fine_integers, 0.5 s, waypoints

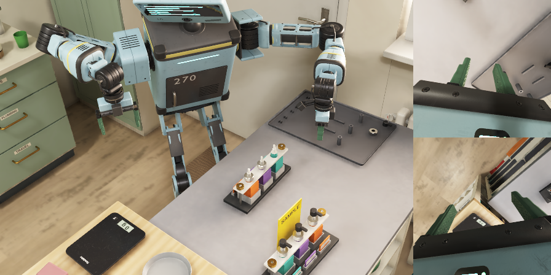R 402 -362 324, 0 0 -100, 0 100 0, 110. L 491 376 145, 1 0 -100, -87 48 -1, 46. Base. Camera 1808 -424 1362, -75 20 -63, 30 95 -6
40248,-36194,32415,9,31389,9,11000,49138,37636,14462,-15927,27033,-74,4599,0,0,0

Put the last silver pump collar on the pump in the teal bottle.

40255,-36196,32409,8,31392,-9,11000,46120,51311,10329,-22911,21456,12,4599,-1,1,2
